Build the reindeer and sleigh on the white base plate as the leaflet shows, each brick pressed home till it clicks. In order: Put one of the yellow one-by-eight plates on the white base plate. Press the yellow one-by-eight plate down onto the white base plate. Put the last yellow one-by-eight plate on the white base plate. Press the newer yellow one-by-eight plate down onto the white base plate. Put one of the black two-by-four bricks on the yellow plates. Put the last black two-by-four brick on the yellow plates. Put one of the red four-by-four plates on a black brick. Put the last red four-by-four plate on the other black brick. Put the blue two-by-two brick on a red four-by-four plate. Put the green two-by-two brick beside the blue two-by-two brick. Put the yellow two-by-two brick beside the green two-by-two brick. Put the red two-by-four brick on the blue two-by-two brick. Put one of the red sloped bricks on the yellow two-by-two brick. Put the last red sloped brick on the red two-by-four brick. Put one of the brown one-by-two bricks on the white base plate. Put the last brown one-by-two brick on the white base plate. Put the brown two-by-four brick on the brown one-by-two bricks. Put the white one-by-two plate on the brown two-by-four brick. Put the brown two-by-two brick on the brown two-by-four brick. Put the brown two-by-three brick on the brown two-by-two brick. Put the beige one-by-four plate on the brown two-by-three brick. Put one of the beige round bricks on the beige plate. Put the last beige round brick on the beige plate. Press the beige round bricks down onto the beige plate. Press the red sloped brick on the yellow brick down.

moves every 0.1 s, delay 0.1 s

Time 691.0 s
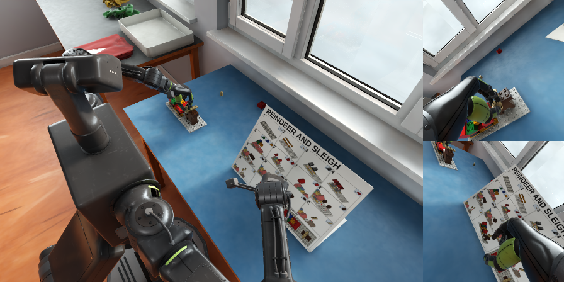C549 R538683347500600500535499594022t515521624i515572625m506543574r490540566l479539560e522635248 L467693466505600501417504445006t516464624i524443626m506443625r489457556l478458551e369633466

L500502500
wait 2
L499500500t502483494i497512495m500506497
L499499499t501487496i498509497m500505498
L499499500t500496499i499503499m500502499
Lt500501500i500499500m500499500
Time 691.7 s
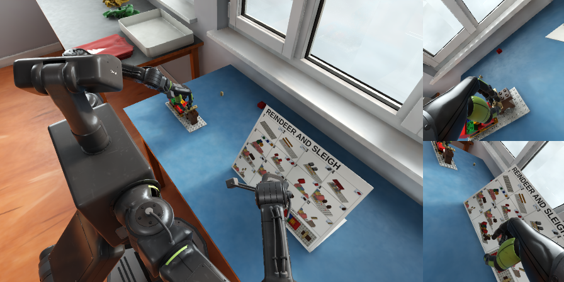C549 R538683347500600500535500594022t515521624i515572625m506543574r490540566l479539560e522635248 L467693466505600501417504444006t516464624i524443626m506443625r489457556l478458551e369633466

Lt500503500i500497500m500497500
Lt500505500i500496500m500495500
Lt500507500i500493499m500493500r500502504l501502504
Lt500504500m500495500r500501503l500501503
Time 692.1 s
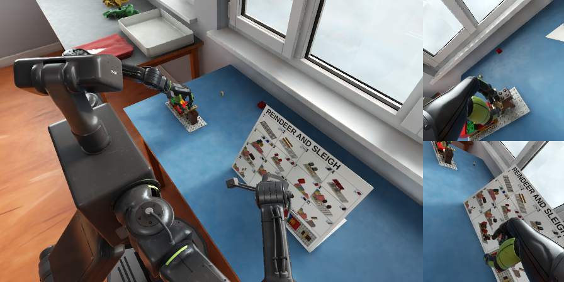C549 R538683347500600500535500594022t515521624i515572625m506543574r490540566l479539560e522635248 L467693466505600501417504444015t516469625i524439626m506438625r490457556l478458551e369633465

L500499499i500497500m500498500r500502506l501502505
L500497499r500501504l500500503
L500492500i499501500r500500504l500500503
L501486501r500500502l500500502
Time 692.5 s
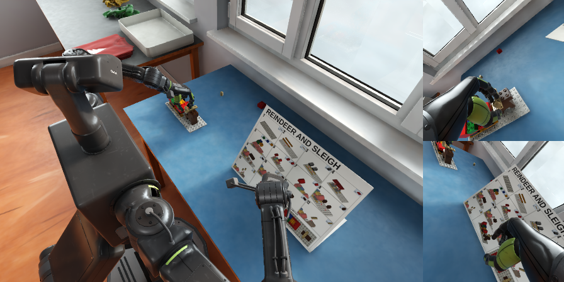C549 R538683347500600500535500594022t515521624i515572625m506543574r490540566l479539560e522635248 L467692466505600501417504444022t516472625i524434626m506435625r490459562l478460556e369633465

L505483506i500501500r500500502
L511484514500499500500t499503500i500497500m500497500r500500502l501500501
Re501500500 L519491524500496500500r500500502l501500501e519491508
L525501532500493501500e529490511
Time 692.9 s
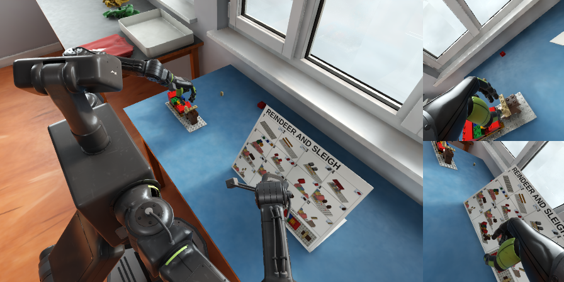C549 R538683347500600500535499594022t515521624i515572625m506543574r490540566l479539560e522635248 L470686471505600501418504443025t515473625i524433626m506433625r490459565l478460558e370632466

L529507536500492501500t500501500r500501501l500501501e534491511
L529512537500491501500
L530512538500490501500
L530513539500489501500
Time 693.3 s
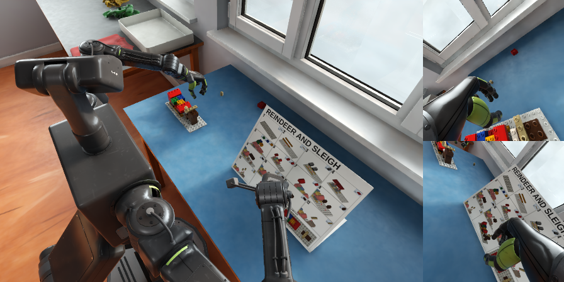C549 R538683347500600500535500594022t515521624i515572625m506543574r490540566l479539560e522636248 L483689486503600501425503433028t515475625i524432625m506432625r490460566l478461559e385628471

L530513539500489500500
L529513538500490500500
L528512536500490501500e544503500
L526511534500491501500e544504498
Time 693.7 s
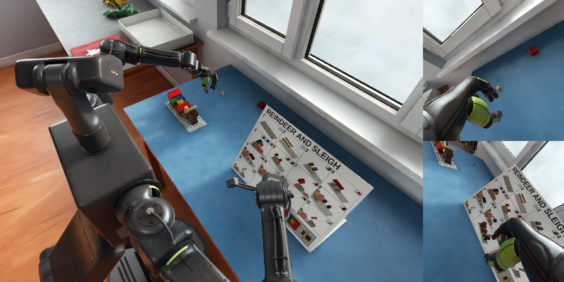C549 R538683347500600500535500594022t515521624i515572625m506543574r490540566l479539560e522636248 L496695503501600500437501423028t515475625i524432625m506432625r490460566l478461559e403629473

L523511530501492500500e539507496
L520511526501493500500e534509494
L516511522500495500500e530512494
L513509518500496500500e526510493
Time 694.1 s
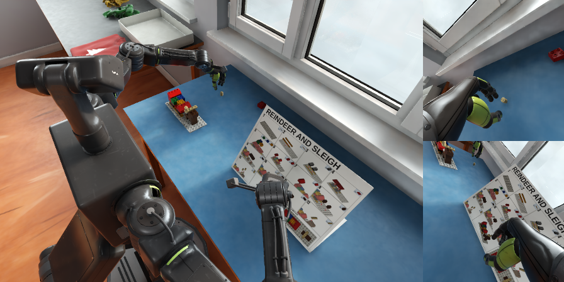C549 R538683347500600500535500594022t515521624i515572625m506543574r490540566l479539560e522636248 L506700516500600500446500416028t515475625i524432625m506432625r490460566l478461559e420631471

L508511511
L504511505
L501506502
hold
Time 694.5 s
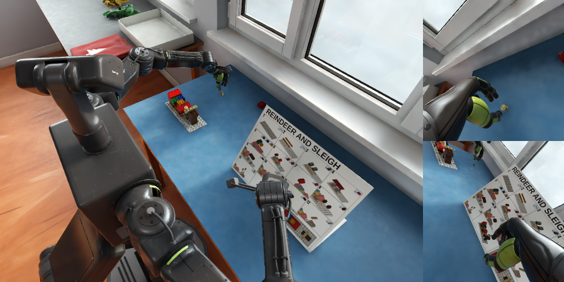C549 R538683347500600500535500594022t515521624i515572625m506543574r490540566l479539560e522635248 L509705520500600499448499415028t515475625i524432625m506432625r490460566l478461559e428635469

L499499500
hold
L499500500
L500505499
L500511498
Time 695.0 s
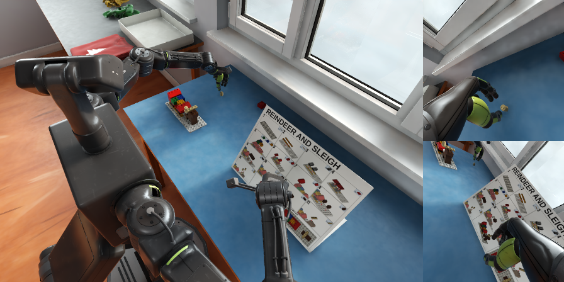C549 R538683347500600500535500594022t515521624i515572625m506543574r490540566l479539560e522635248 L509705521500600500448500415028t515475625i524432625m506432625r490460566l478461559e429636469

L500515499
L499516499
L499513499
L499509499t500494500i500505500m500505500
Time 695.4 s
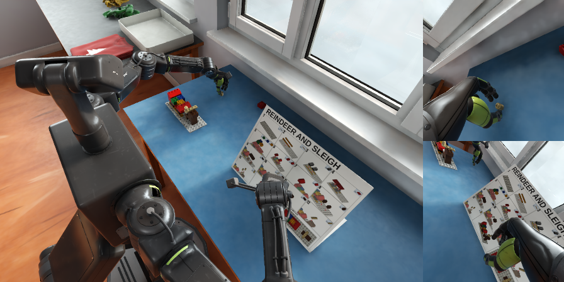C549 R538683347500600500535500594022t515521624i515572625m506543574r490540566l479539560e522635248 L509712520500600500448499415028t515475625i524432625m506432625r490460566l478461559e430639468

hold
L499501500t500494500i500505500m500505500
L499501500t500495500i500506500m500505500
Lt500495500i500505500m500505500
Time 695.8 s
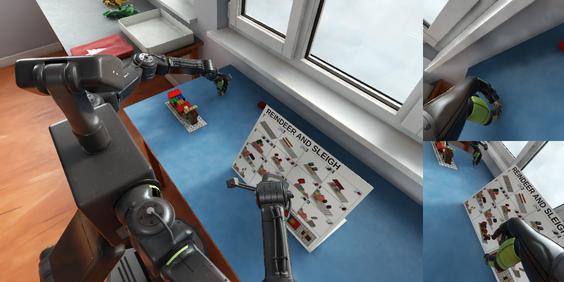C549 R538683347500600500535500594022t515521624i515572625m506543574r490540566l479539560e522635248 L509714520500600500448500415016t515468625i524437626m506437625r490460566l478461559e431641468

L499500499t500495500i500506500m500505500
Lt500499500m500505500
Lt500495498i500503499m500502499
L499498500t501488496i499505498m500504497r500500497l501499498
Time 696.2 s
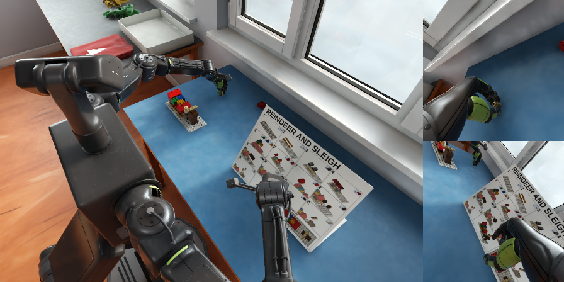C549 R538683347500600500535500594022t515521624i515572625m506543574r490540566l479539560e522635248 L509714520500600500448500415010t515467625i524442626m506442626r490460566l478461559e431641468

L499495500t502481493i498507497m500506496
L500491500m500508496r500500497l501499497
L500486499t502483494i498509497r500500497
L499483499r500500497l500500498
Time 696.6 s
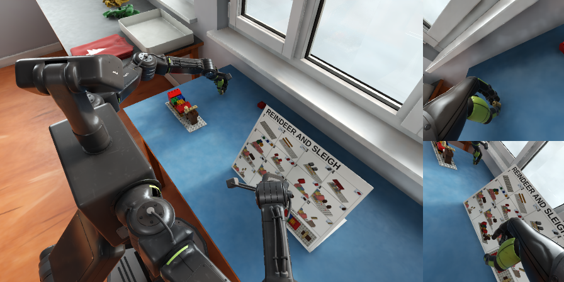C549 R538683347500600500535500594022t515521624i515572625m506543574r490540566l479539560e522635248 L510712520500600500448500415007t515464624i524442626m507442625r490460563l479460557e430640468

L499483500r500500497l500500498
L499485499r500500497l500500498
L500490499
Lr500499497l500499498
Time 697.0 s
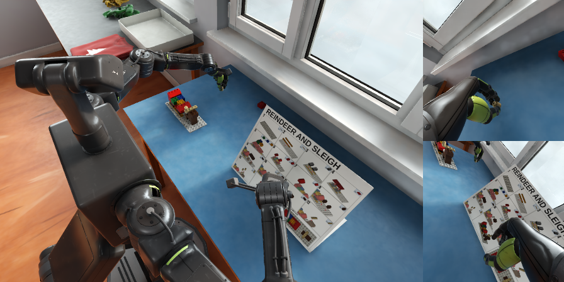C549 R538683347500600500535500594022t515521624i515572625m506543574r490540566l479539560e522635248 L510706520500600500448500415007t515464624i524442626m507442625r490460559l478460554e429637469

L499499500
hold
L498498499i498509496r500499499l500499498
L495493494500501500500e494492503
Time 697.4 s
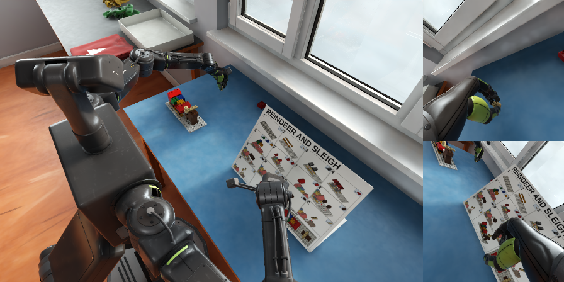C549 R538683347500600500535500594022t515521624i515572625m506543574r490540566l479539560e522635248 L510706520500600500448500415007t515464624i524442626m507442625r490459557l478459552e429637469

L492487488500502499500
L486484480500504499500r500498499
L480484472500507499500
L474485465500509499500
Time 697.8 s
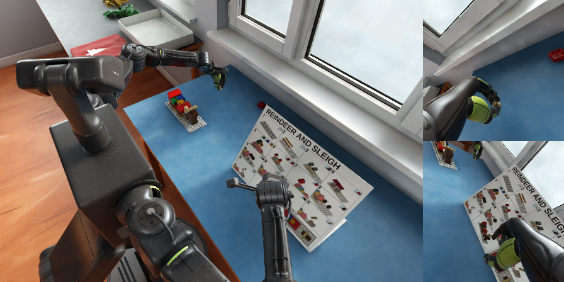C549 R538683347500600500535500594022t515521624i515572625m506543574r490540566l479539560e522636248 L505701514501600500444501417007t515464624i524442625m507442625r490457556l478458551e422633471

L471484460500511499500e456490505
L470484458500513499500e456492502
L471484458499513498500e457495499
L471487458499512499500e460500497
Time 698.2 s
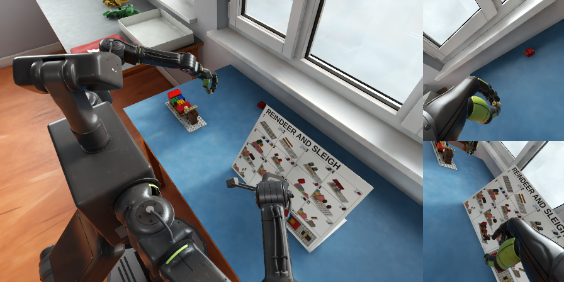C549 R538683347500600500535500594022t515521624i515572625m506543574r490540566l479539560e522634248 L493694497503600501431503428007t515464624i524442625m507442625r490457556l478458551e402628473

L473485461499511499500e464501495
L476487466499510499500e468500494
L479491470499508499500
L483493474499506500500
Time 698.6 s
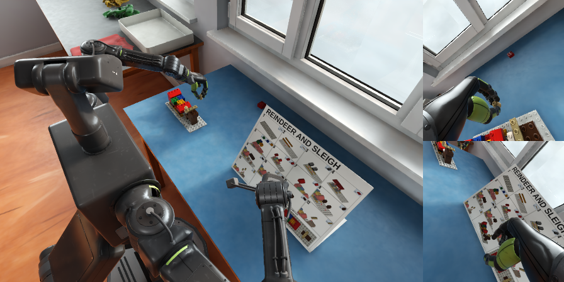C549 R538683347500600500535500594022t515521624i515572625m506543574r490540566l479539560e522635248 L482689481505600499421504439007t515464624i524442625m507442625r490457556l478458551e386628471

L486497479499504500500
L490502487499503500500
L495506493
L498505497
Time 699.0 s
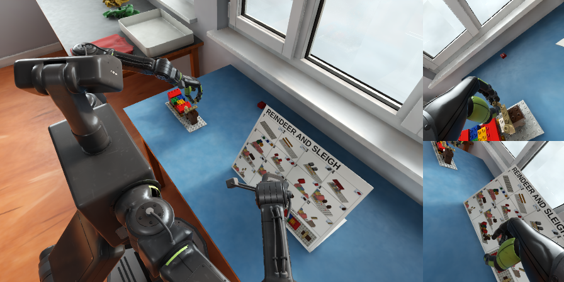C549 R538683347500600500535499594022t515521624i515572625m506543574r490540566l479539560e522635248 L477689473506600498417504444007t515464624i524442625m507442625r490457556l478458551e378630469

hold
hold
hold
L500500499502500501500
L501502499503500503500
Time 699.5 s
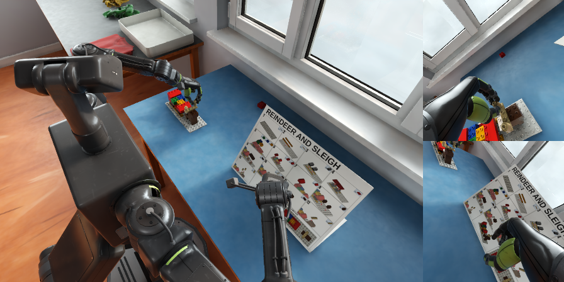C549 R538683347500600500535500594022t515521624i515572625m506543574r490540566l479539560e522635248 L477690473505600498417503444007t515464624i524442625m507442625r490457556l478458551e378630469

L501503499
L500503500
L499503500
L499503500
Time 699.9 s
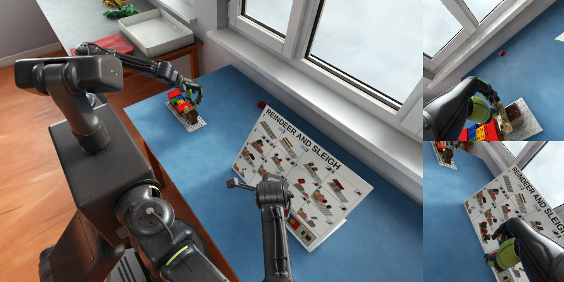C549 R538683347500600500535500594022t515521624i515572625m506543574r490540566l479539560e522635248 L477691473503600501417502444007t515464624i524442625m507442625r490457556l478458551e380630470

L499503499
L499503499
hold
hold
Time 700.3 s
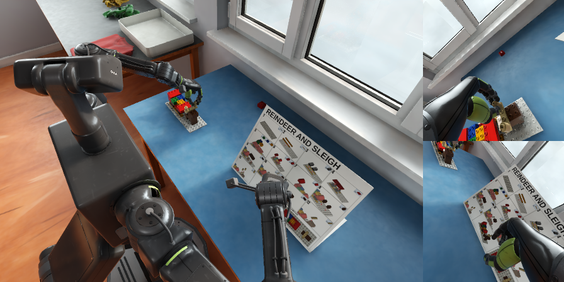C549 R538683347500600500535499594022t515521624i515572625m506543574r490540566l479539560e522635248 L477692473503600501417503444007t515464624i524442625m507442625r490457556l478458551e380630470

L499500499
L500497499
L500496500
hold
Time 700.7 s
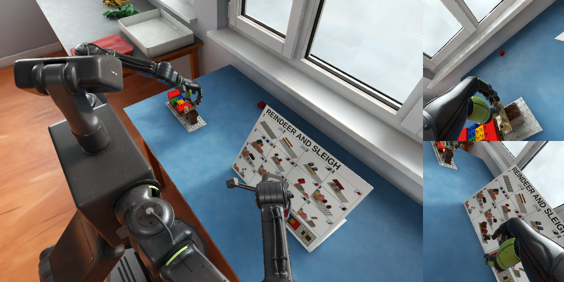C549 R538683347500600500535500594022t515521624i515572625m506543574r490540566l479539560e522635248 L477692473503600501417502444007t515464624i524442625m507442625r490457556l478458551e380630470

hold
hold
L500499499501500500500
L500500499503500500500
hold
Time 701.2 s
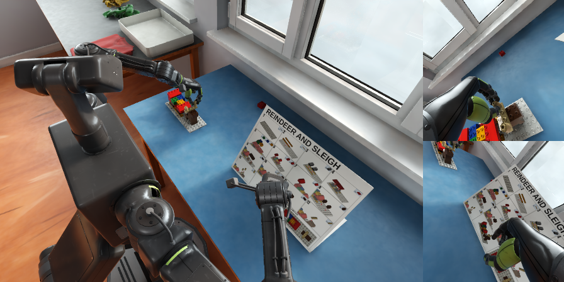C549 R538683347500600500535500594022t515521624i515572625m506543574r490540566l479539560e522635248 L477691473503600501417503444007t515464624i524442625m507442625r490457556l478458551e380630470

L499501499
L499502499
L499503500t503484494m499509496
L499502500
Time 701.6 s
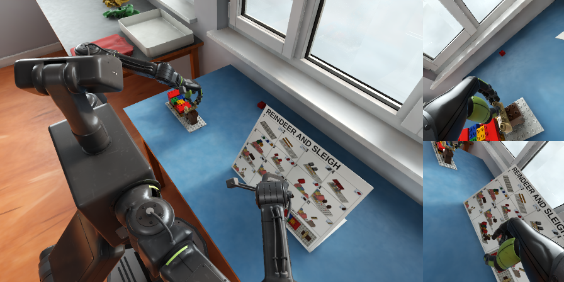C549 R538683347500600500535500594022t515521624i515572625m506543574r490540566l479539560e522635248 L477692473503600503417504444007t515464624i524442625m507442625r490457556l478458551e380630470

L499503499
hold
hold
L499500500
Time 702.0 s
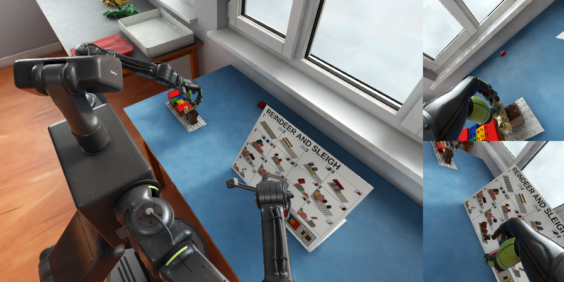C549 R538683347500600500535499594022t515521624i515572625m506543574r490540566l479539560e522635248 L477692473503600504417504444007t516464624i524442625m506442625r490457556l478458551e380630470

L500497500
L500497500
hold
hold
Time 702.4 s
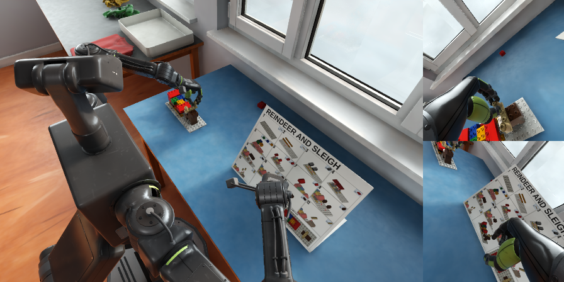C549 R538683347500600500535500594022t515521624i515572625m506543574r490540566l479539560e522635248 L477691473503600503417504444007t516464624i524442625m506442625r490457556l478458551e380630470

L500499499502500500500
L500499499504500499500
L500500499
L499500500501500500500t500484495m500508497
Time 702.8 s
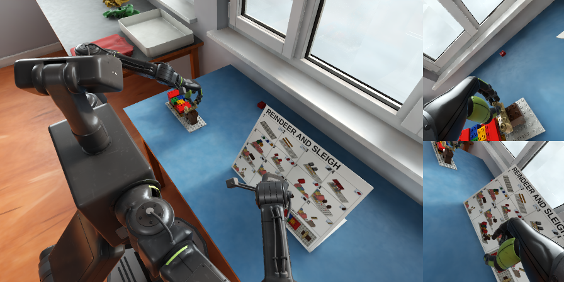C549 R538683347500600500535500594022t515521624i515572625m506543574r490540566l479539560e522635248 L477691473503600506417506444007t516464624i524442625m506442625r490457556l478458551e380630470

L500501500
L500503500
L499503499
L499503499
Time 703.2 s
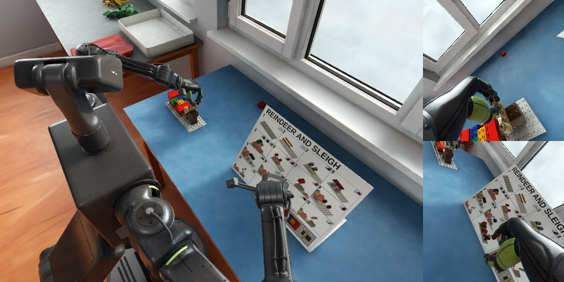C549 R538683347500600500535500594022t515521624i515572625m506543574r490540566l479539560e522635248 L477692473503600507417507444007t515464624i524442625m506442625r490457556l478458551e380630470

hold
hold
L499500500
L499497500
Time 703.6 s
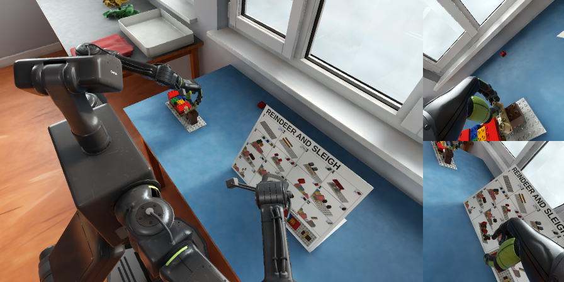C549 R538683347500600500535499594022t515521624i515572625m506543574r490540566l479539560e522635248 L477692473503600507417507444007t515464624i524442625m506442625r490457556l478458551e380631470

L500497500
hold
hold
hold
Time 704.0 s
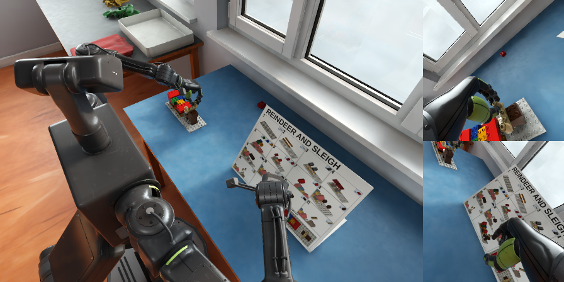C549 R538683347500600500535500594022t515521624i515572625m506543574r490540566l479539560e522635248 L477691473503600507417506444007t515464624i524442625m506442625r490457556l478458551e380630470

L500499500499500501500
L500499500497500502500
L500500500497500502500
hold
L499501500
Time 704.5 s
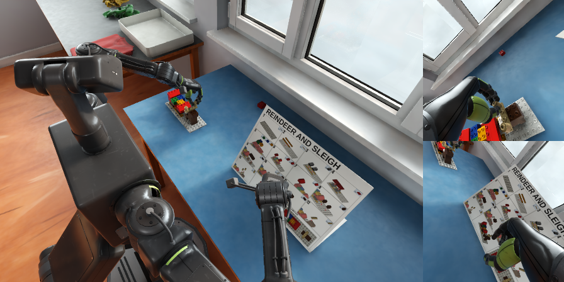C549 R538683347500600500535500594022t515521624i515572625m506543574r490540566l479539560e522635248 L477691473501600504417503444007t515464624i524442625m506442625r490457556l478458551e381630470

L499503499
L499503499
L499503499
hold
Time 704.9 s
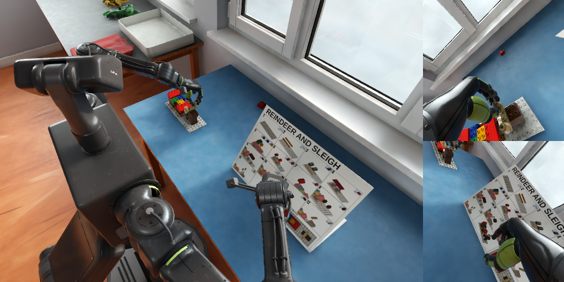C549 R538683347500600500535499594022t515521624i515572625m506543574r490540566l479539560e522635248 L477692473501600504417503444007t515464624i524442625m506442625r490457556l478458551e381630470

hold
L499500499
L499497500
L500496500
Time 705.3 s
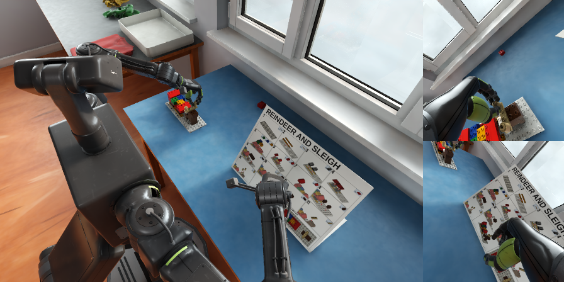C549 R538683347500600500535500594022t515521624i515572625m506543574r490540566l479539560e522635248 L477692473501600504417503444007t515464624i524442625m506442625r490457556l478458551e381630470

hold
hold
hold
hold
L499499499501500500500
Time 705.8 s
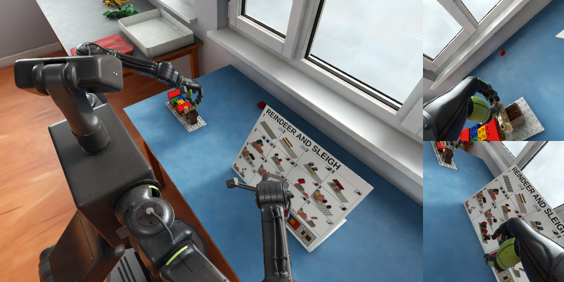C549 R538683347500600500535500594022t515521624i515572625m506543574r490540566l479539560e522635248 L477691473501600504417503444007t515464624i524442625m506442625r490457556l478458551e381630470

L499500499
hold
L500502500i499508497m499509495
L500503500
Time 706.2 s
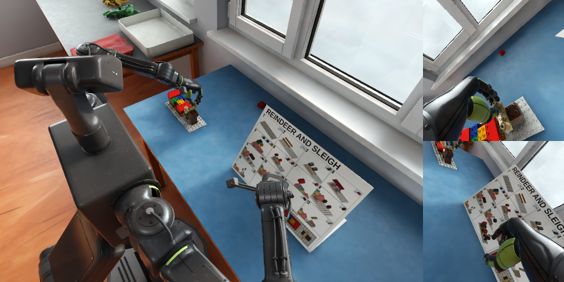C549 R538683347500600500535500594022t515521624i515572625m506543574r490540566l479539560e522635248 L477691473501600505417503444007t515464624i524442625m506442625r490457556l478458551e381630470

L499502499
L499502499
hold
hold
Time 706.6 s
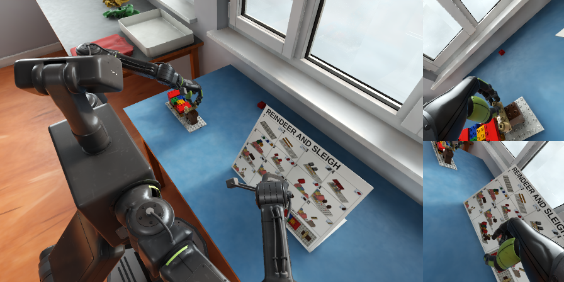C549 R538683347500600500535500594022t515521624i515572625m506543574r490540566l479539560e522635248 L477692473501600505417503444006t515464624i524442625m506442625r490457556l478458551e381630470

L498503499
L498504499
hold
hold
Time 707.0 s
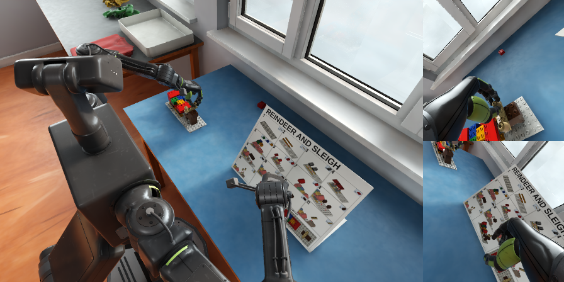C549 R538683347500600500535500594022t515521624i515572625m506543574r490540566l479539560e522635248 L477693472501600505417503444006t515464624i524442625m506442625r490457556l478458551e381631470

L499500500
L500499500t500488496i498506498m500506497e502495500
Lt500496499i499502500m500502499e503495500
L500499500t500501500i500499500m500499500
L500499500t500503500i500497500m500497500
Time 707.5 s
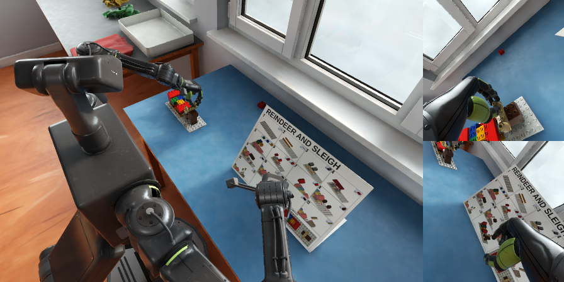C549 R538683347500600500535500594022t515521624i515572625m506543574r490540566l479539560e522636248 L477693473501600505417503444007t515464624i524442625m506442625r490457556l478458551e382629470

Lt500505500i500495500m500495500
Lt500507500i500494500m500494500r500502504l501502504
Lt500504500i500496500m500496500l500501503
Li500499500r500502506l501502506
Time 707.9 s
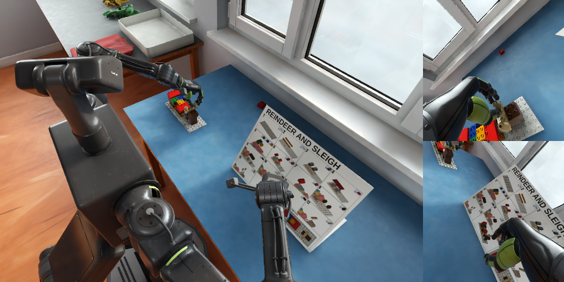C549 R538683347500600500535500594022t515521624i515572625m506543574r490540566l479539560e522636248 L477693473500600505417503444018t515469625i524437625m506437625r490457557l478459551e382629470

L500498500l500501503
L500494500r500500504
L500488500r500500502l500500502
L499483499r500500502
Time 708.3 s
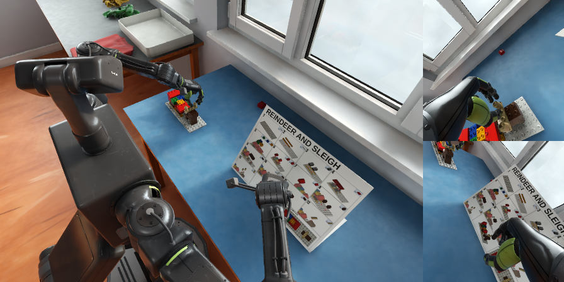C549 R538683347500600500535500594022t515521624i515572625m506543574r490540566l479539560e522636248 L477692473501600504417503444021t515471624i524435625m506435625r490459563l478461556e382629470

L499483499t500506500i499494500m501494500r500500502
L500487500t500518500i499482500m501482500l501500502
Lt500523500i500477500m500478501
L499498500i500483500m500483500
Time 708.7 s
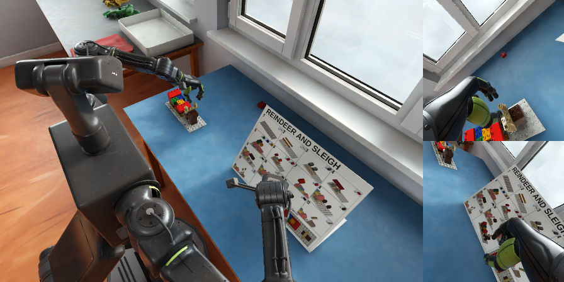C549 R538683347500600500535500594022t515521624i515572625m506543574r490540566l479539560e522636248 L477685473501600505417503444036t515478625i524428626m506427625r490459565l478461559e381628470

Lm500492500
hold
hold
hold
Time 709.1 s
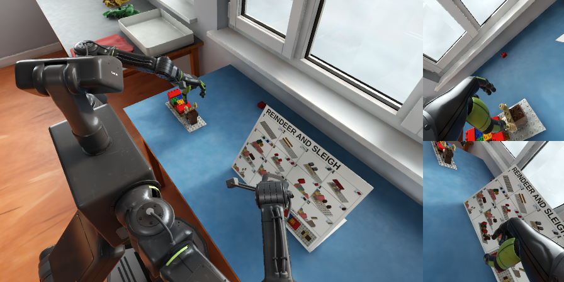C549 R538683347500600500535500594022t515521624i515572625m506543574r490540566l479539560e522636248 L477685473501600505417503444069t515495625i524411626m506411625r490459566l479461560e380628470

Lt500502500i499497500m499505499
Lt500507500i497492500m498522491
Lt500512499i494487499m499541469
Lt500513499i494487498m501537456
Lt500510498i495492498m502519462
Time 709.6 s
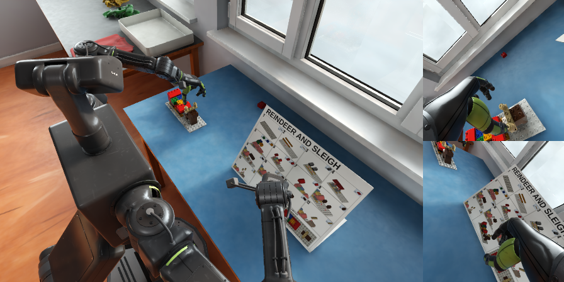C549 R538683347500600500535500594022t515521624i515572625m506543574r490540566l479539560e522636248 L477685473501600505417503444068t515503624i520402626m505437613r490459566l479461560e380628470

Lt500505499
hold
hold
hold
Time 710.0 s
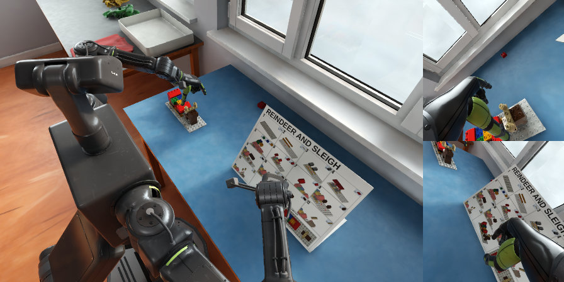C549 R538683347500600500535500594022t515521624i515572625m506543574r490540566l479539560e522636248 L477685473501600505417503444072t515512623i515394624m507456575r490459566l479461560e380628470

hold
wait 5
L494500497499501500500t500489502i500516502
L488500494498501499500t500488502i500518502
L487499493498501499500t500486501i500514501
